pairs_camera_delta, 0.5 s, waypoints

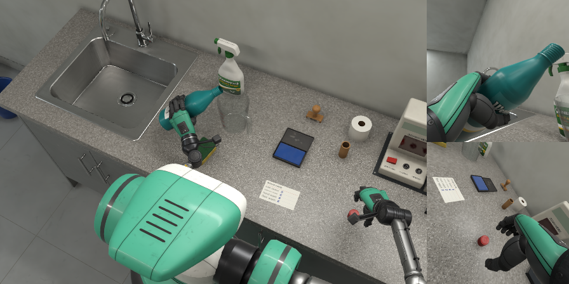R 466 216 1402, 7 53 84, -11 -84 54, 71, tips 15 4 124, 21 90 126, 4 89 125, -12 90 122, -28 91 108. L -95 -137 1654, 6 -62 78, 54 68 49, 55, tips 17 -10 124, 20 -81 125, 4 -80 125, -13 -82 121, -28 -90 109. Camera 1464, -8 -53 -85

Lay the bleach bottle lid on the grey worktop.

R: position x=+0 y=+1 z=-1 rotation rx=+0.1 ry=+0.0 rz=+0.0 grip=-1 thumb thumb_x=+0 thumb_y=+0 thumb_z=+0 middle middle_x=+0 middle_y=+0 middle_z=+0 ring ring_x=+0 ring_y=+0 ring_z=+0 little little_x=+0 little_y=+0 little_z=+0 | L: position x=-8 y=-9 z=-19 rotation rx=-3.0 ry=-15.8 rz=+9.6 grip=-15 thumb thumb_x=-1 thumb_y=-43 thumb_z=-11 index index_x=+0 index_y=+24 index_z=-4 middle middle_x=+0 middle_y=+13 middle_z=-3 ring ring_x=+1 ring_y=+7 ring_z=+0 little little_x=+0 little_y=-1 little_z=-1
